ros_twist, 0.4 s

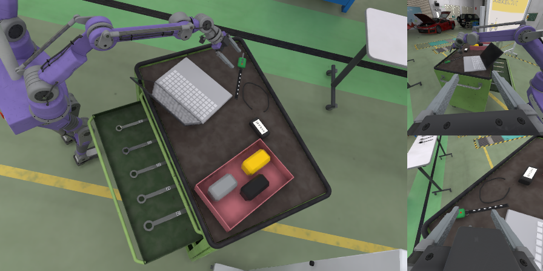R 761 -451 1032, 51 -51 -69, -82 -54 -20, 78. L 502 113 1222, 6 -95 -31, -99 -9 10, 80. Camera -31 -1056 2209, 34 27 -90, 81 -56 14

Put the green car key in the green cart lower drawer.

right_twist: {linear: {x: 0.134, y: 0.082, z: -0.092}, angular: {x: -0.37, y: 0.22, z: 0.43}}
right_gripper: {position: 0.078}
left_twist: {linear: {x: 0.000, y: 0.000, z: 0.000}, angular: {x: 0.00, y: 0.00, z: 0.00}}
left_gripper: {position: 0.080}
